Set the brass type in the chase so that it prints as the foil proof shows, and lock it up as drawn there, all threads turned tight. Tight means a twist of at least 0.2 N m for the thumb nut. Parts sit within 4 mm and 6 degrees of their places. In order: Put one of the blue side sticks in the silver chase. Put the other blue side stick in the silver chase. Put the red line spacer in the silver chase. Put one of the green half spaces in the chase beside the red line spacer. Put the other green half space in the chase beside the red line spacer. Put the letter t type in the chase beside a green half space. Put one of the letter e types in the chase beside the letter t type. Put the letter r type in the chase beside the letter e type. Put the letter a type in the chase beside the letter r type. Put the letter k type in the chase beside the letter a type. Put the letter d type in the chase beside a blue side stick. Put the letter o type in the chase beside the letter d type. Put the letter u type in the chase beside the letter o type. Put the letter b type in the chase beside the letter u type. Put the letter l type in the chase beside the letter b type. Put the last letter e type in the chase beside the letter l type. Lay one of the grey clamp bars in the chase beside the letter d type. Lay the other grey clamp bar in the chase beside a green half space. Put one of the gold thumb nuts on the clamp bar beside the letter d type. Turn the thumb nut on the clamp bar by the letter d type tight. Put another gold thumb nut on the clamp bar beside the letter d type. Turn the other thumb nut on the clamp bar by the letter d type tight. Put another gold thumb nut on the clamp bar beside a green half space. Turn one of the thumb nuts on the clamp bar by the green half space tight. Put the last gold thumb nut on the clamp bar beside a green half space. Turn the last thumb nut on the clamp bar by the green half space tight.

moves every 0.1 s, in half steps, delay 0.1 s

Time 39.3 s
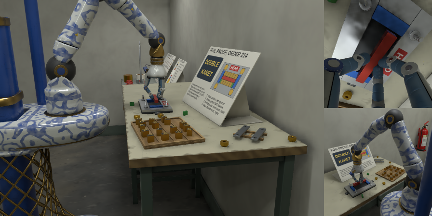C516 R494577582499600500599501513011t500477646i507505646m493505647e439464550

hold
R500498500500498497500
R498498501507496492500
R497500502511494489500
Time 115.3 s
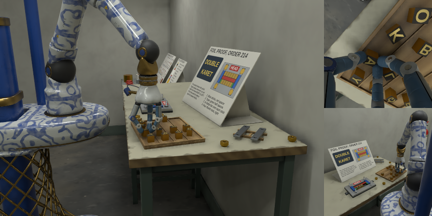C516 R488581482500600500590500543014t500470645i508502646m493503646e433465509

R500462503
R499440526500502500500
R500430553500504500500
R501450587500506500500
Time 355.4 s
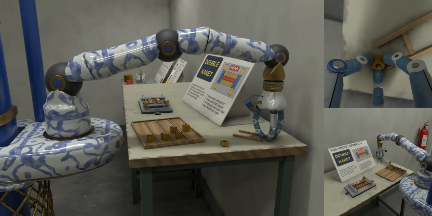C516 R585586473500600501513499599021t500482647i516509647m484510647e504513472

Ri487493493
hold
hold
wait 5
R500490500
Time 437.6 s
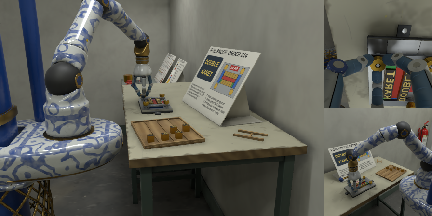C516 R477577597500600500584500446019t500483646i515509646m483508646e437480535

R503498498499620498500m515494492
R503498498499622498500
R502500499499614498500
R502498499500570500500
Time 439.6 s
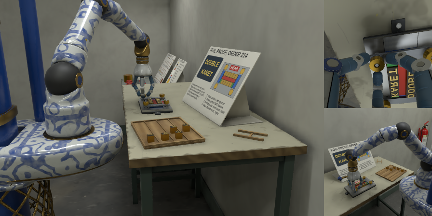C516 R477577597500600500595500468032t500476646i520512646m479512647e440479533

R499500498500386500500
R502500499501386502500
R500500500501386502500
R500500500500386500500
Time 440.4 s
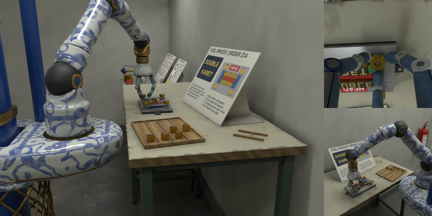C516 R477577597500600501533499594032t500476647i521512647m479512647e450478529

R499500498498386501500
R500500500500388500500
R500500500501386502500
R500500500500386500500
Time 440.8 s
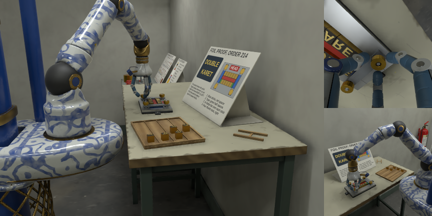C516 R477577597500600500452500588032t500476647i521512647m479512647e455479526

R500500500500386500500
R500500500500386500500
R500500500500386500500e522506493
R500500500500388500500
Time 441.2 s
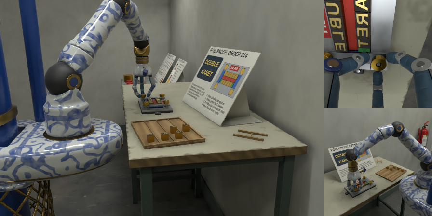C516 R477578597500600500401500513032t500476647i521512647m479512647e462481524

R499498498500386500500
R502500499500386500500
R500500500498394501500
R500498500500434500500
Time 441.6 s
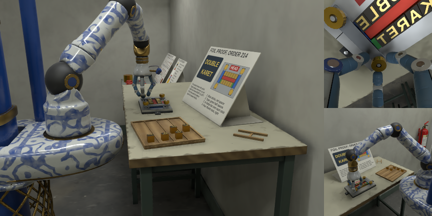C516 R477577596500600500424500436032t500476647i521512647m479512647e468483522

R500500500501474502500
hold
R500500500
R500498500500502500500t500503500i497498500m503499500
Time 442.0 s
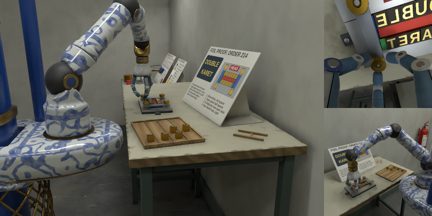C516 R477577597500600500438500421032t500476647i521512647m479512647e469484521

R499498498500506500500t500505500i495497500m505498500
R500500500500510500500t500505500
R500500500500516500500t500505500i495497500m505497500
R500500500500526500500t500505500i495497500m501499500
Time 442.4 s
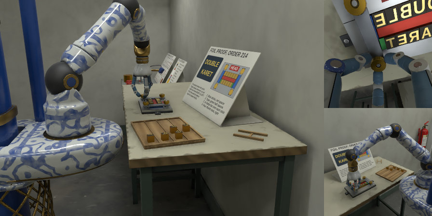C516 R477577596500600500435500424024t500480647i517510647m482511647e468484522

R500500500500544500500t500505500i499500500
R500500500499562498500t500504498i493497497m506496497
R498500501499586498500t500506496i489496494m512492494
R498500501500608500500t500507496i486494493m514491493
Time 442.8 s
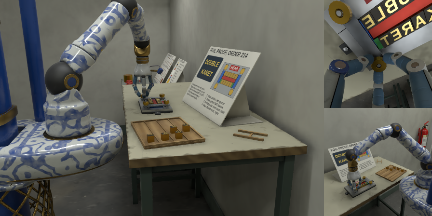C516 R477577596500600500411500454021t500483647i517508647m483511647e465482523

R500498500500618500500t500508496i485495492m513491493
R500498500500622500500t500509495i483495491m514491492
R501498502502620499500i483496492
R501498502500622497500
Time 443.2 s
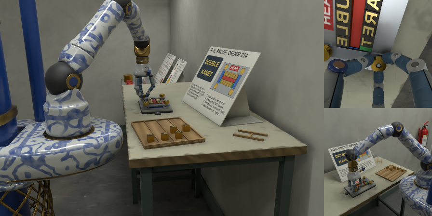C516 R477578596500600500407500537019t500484646i516506647m485510646e459480525

R500498503499622498500t500509496i483497492m513490493
R502498503500622500500
R502498503502622499500
R502498503502620499500
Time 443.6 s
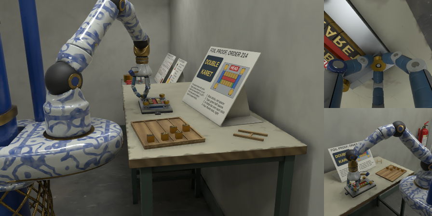C516 R477578596500600500471500596019t500483646i517506647m485509646e453479527

R504498502500620500500e467498513
R504498502500622500500i482498492m513492493
R504498502499622498500
R504498502499622498500
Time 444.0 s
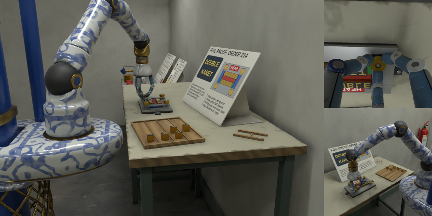C516 R477578596500600500556500583019t500483646i516506646m484509646e447478530

R504498499499622498500
R504498499502622499500
R504498499500620497500i484498493
R504498499499620498500
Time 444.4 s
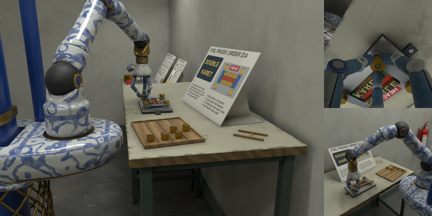C516 R477578597500600500600500509019t500483646i515507646m483508647e442479532

R504498499500620500500
R503498498500622500500
R503498498499622498500m515494492
R503498498499620498500
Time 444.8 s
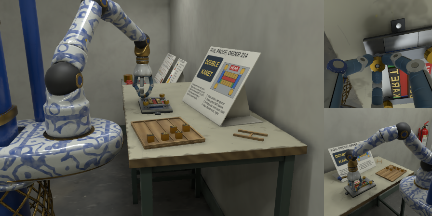C516 R477578597499600500570501429019t500483646i515507646m483508647e437480535

R503498498499620498500
R500498497499614498500e467510516
R500498497499574498500
hold
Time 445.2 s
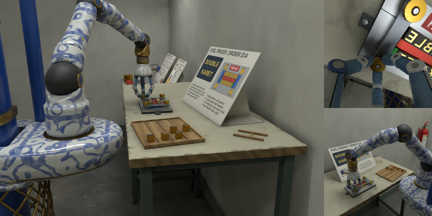C516 R477578597500600500495500400019t500484646i514508646m483509647e431482538

R502498499500504500500
hold
Rt500507497i489497495m512495495
R499498498500496500500t500502499i496499498m504498498
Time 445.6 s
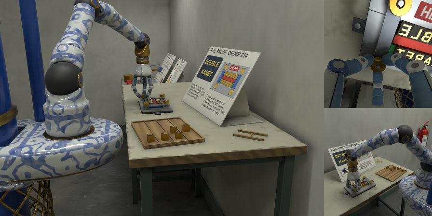C516 R477578597500600500490500401019t500484646i514508646m482509647e431482538

R499498498500494500500t500499500i501500500m499500500
R499498498500492500500t500498500m499501500
R499498498500486500500t500498500i501501500m499501500
R500498500500468500500t500498500i502501500m499502500
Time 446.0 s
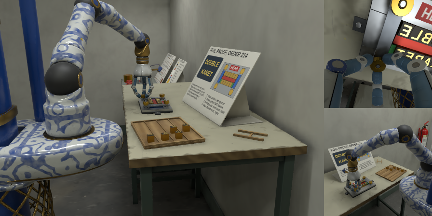C516 R477578597500600500493500400022t500482646i516508647m481509647e431482538

R500500500500448500500t500496500i505503500m497502500
R500500500500422500500t500495500m497502500
R502500499500398500500t500496500m499501500
R500498500501388502500
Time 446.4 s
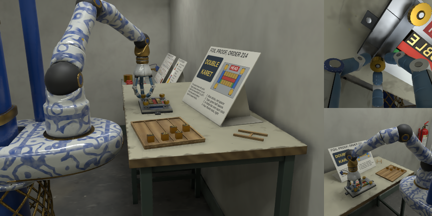C516 R477578597500600500540500408031t500477646i520511647m478512647e435480536

R499498498501388502500
R500500500500388500500i500501500
R500500500500386500500
R500498500501388502500
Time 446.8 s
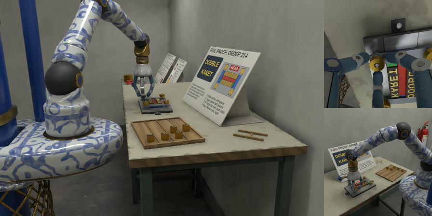C516 R477578596500600500591500458033t500475646i521512647m479512647e439479534

R500498500501386502500
R500500500500388500500
R500500500500388500500
R499500498498386501500
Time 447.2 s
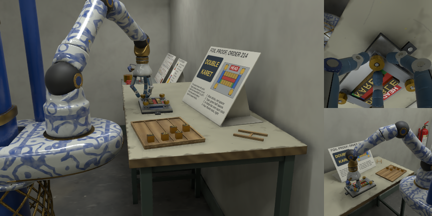C516 R477578597501600500588499547033t500475646i521512647m479512647e446478530

R499500498498386501500
R500500500501388502500e520502493
R500500500501386502500
R500498500500386500500
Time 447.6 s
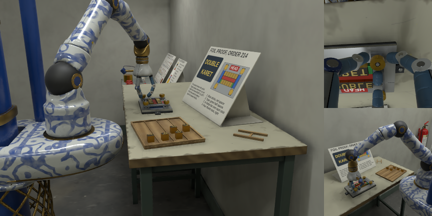C516 R477578597500600500523500597033t500475646i521512647m479512647e451478528

R502498499500386500500
R500500500500386500500
R500500500500386500500
R500500500498386501500
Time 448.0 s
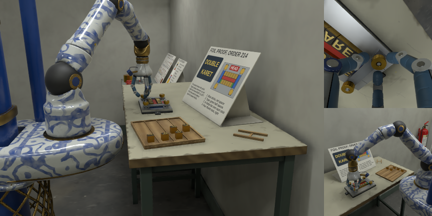C516 R477578597500600500444500583033t500475646i521512647m479512647e456479526

R500500500498386501500
R500500500500386500500
R499500498501386502500
R499498498501386502500
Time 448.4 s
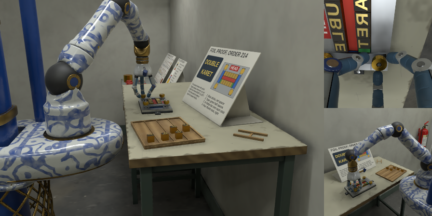C516 R477578597500600500401500513033t500475646i521512647m479512647e462481524

R500498500500388500500
R500500500500388500500
R502500499500394500500
R502500499501434502500
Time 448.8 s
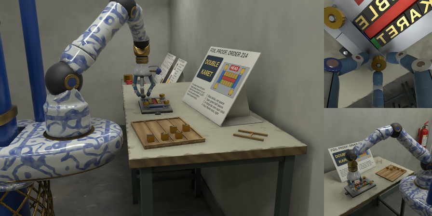C516 R477578597500600500417500444033t500475646i521512647m479512647e467483522

R500500500500476500500
R500500500500496500500
hold
hold
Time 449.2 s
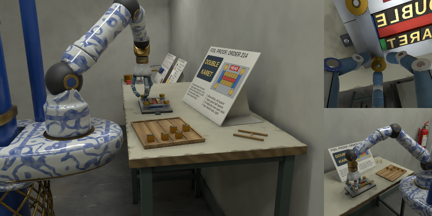C516 R477578597500600500437500422033t500475646i521512647m479512647e469484522

R500498500500504500500t500503500i497498500m503499500
R500498500500510500500t500505500i495497500m505497500
R500500500500518500500
R500500500500528500500t500505500i495497500m505497500
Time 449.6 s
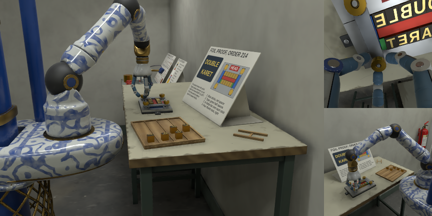C516 R477578596500600500434500425026t500479646i518511647m481511647e468484522

R500500500500544500500t500505500i495497500m501500499
R500500500500562500500t500505500i499500499m500500499
R500500500500586500500t500503500
R498500501499606498500t500503499i492497497m508494497
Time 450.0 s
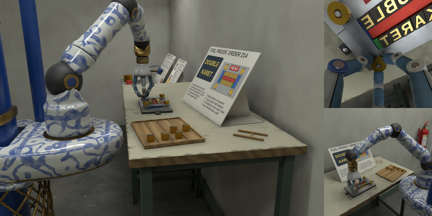C516 R477578596500600500411500455022t500483647i517508647m482512647e465482523

R497500500499618498500t500506496i486494494m513491494
R497500500500620500500t500509495i481492492m517489492
R500500500502622499500t500510495i482494492m515491493
R501498502500620500500i482496492
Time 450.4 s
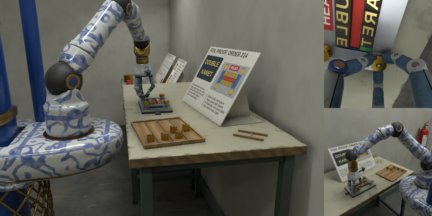C516 R477578596500600500408500538019t500484646i517506647m484510646e459480525

R501498502500620500500e467492516
R501500502499622498500
R501498502499622498500i482497492
R502498503500622500500
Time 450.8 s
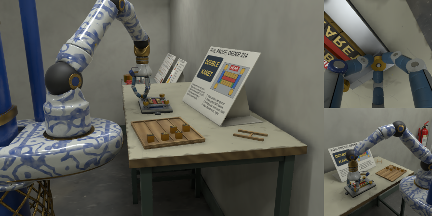C516 R477578596500600500470500596019t500484646i517506647m484509647e453479528

R502500503502622499500
R504500502500620497500
R504498502499620498500
R504498502500622500500
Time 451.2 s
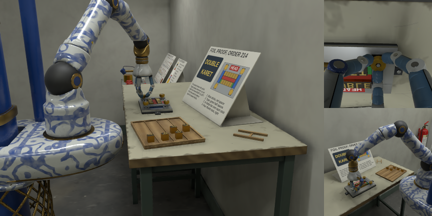C516 R477578596500600500546500589019t500483647i516506647m484509647e449478529

R504500502500622500500
R504500499499620498500
R504500499499622498500
R504500499499620498500
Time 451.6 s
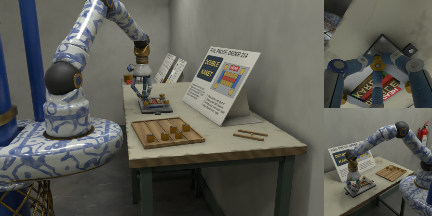C516 R477578597500600500600500510019t500483647i516506647m484508647e442479533

R504498499499622498500
R504498499500620497500
R503500498500620497500e467506513
R503500498500622500500i483498492m516494492
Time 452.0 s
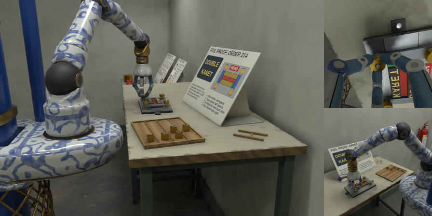C516 R477578597500600500578500437019t500483647i515507647m483508647e438480534

R502500499500622500500
R502498499499612498500
R500498497499572498500
hold
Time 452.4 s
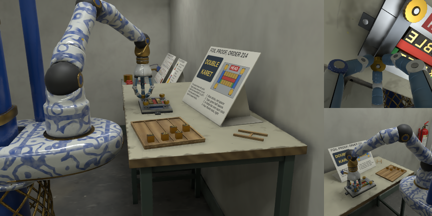C516 R477578597500600500495500400019t500484646i514508647m482509647e431482538

Rt500510495i484496493m517494492
hold
Rt500507496i488497494m513496494
R500498497500498500500t500502499i496499498m505498498
R500498497500496500500t500499500i500500499m499500500
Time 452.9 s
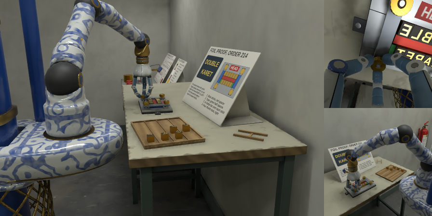C516 R477578597500600500491500400020t500483646i515508647m482509647e431482538

R500498497500490500500t500499500i501501500
R500500500500484500500t500499500i501501500m499501500
R500500500500468500500t500498500i502502500m498502500
R500500500500448500500t500495500i505503500m496504500
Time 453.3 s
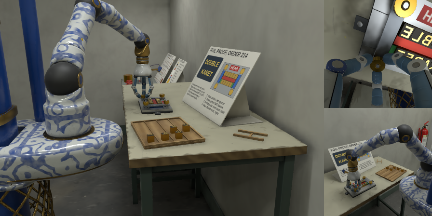C516 R477578597500600500504500400024t500481647i517509647m480510648e432481537

R499500498500420500500t500494500m497503500
R500498500500398500500m499502499
R500498500501390502500t500498500
R500500500501386502500m501500499
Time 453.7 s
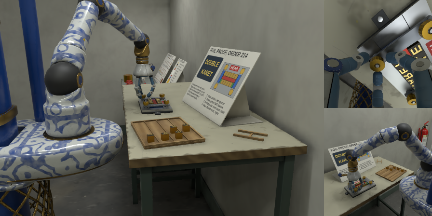C516 R477578597500600500566500425033t500475647i521511647m478512647e437480535

R500500500500386500500t500501500i500501500
R500498500500386500500e520496490
R500498500501386502500
R499500498501388502500
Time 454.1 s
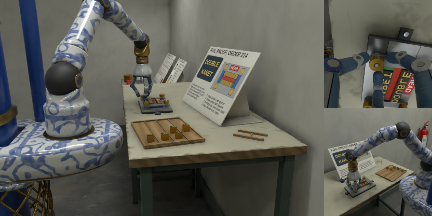C516 R477578597500600500599500489033t500476647i521512647m479512646e440479533

R500500497500388500500
R500500500500386500500
R501498502500388500500
R500500500498388501500
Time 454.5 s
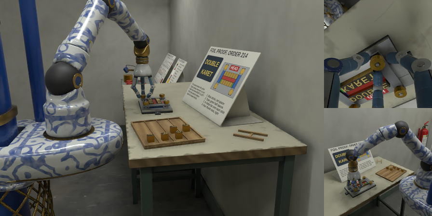C516 R477578597500600500568499573033t500476647i521512647m479512646e447478530

R499500498498386501500
R500500500500388500500
R500500500501388502500
R500500500501386502500
